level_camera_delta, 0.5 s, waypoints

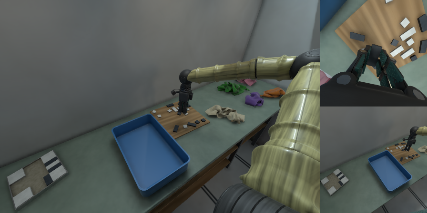R 146 572 723, 0 100 1, 38 -1 93, 25. Base. Camera 707, -1 60 80, 100 1 0

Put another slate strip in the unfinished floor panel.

R329486399499508501494 B500500500
